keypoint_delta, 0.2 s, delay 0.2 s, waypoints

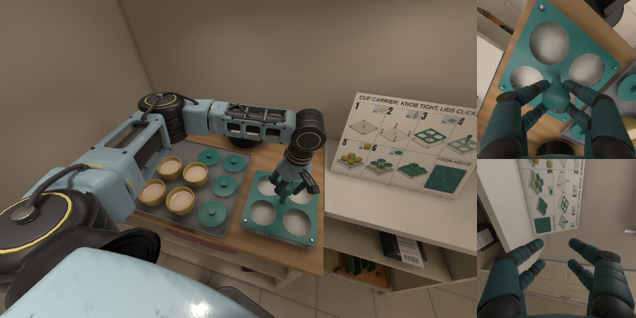R 538 381 83, 44 20 88, 9 -98 18, 36, tips 19 -26 131, 19 26 131, -19 26 131, -19 -26 131. L 143 467 293, 0 100 0, -96 0 -29, 19, tips 19 17 129, 19 -18 130, -19 -17 130, -19 17 130. Base. Head 32 49. Camera 1010, 0 75 66, 100 0 0

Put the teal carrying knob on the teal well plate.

R500500500501496500500505498t500500500i500500500m500500500r500500500 L500501498520500530481500474t499478490i502537478m502537477r502464477 B500500500 E498499
